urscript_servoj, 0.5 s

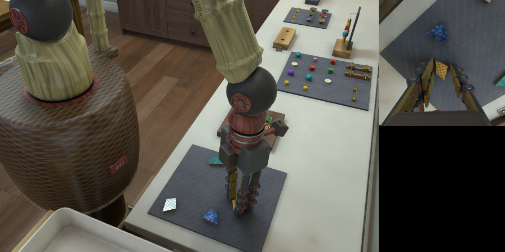R joints -4 18 34 100 0 28 118, 533 40 31, 0 0 -100, -92 40 0, 33. Torso joints 246. Camera 742 -411 640, -46 61 -64, 80 60 0
servoj([-0.0775, 0.3069, 0.5954, 1.7514, 0.0030, 0.4811, 2.0527])
rq_move(192)
set_torso([0.246])

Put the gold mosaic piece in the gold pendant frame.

servoj([-0.0785, 0.3104, 0.5947, 1.7486, 0.0010, 0.4840, 2.0553])
rq_move(219)
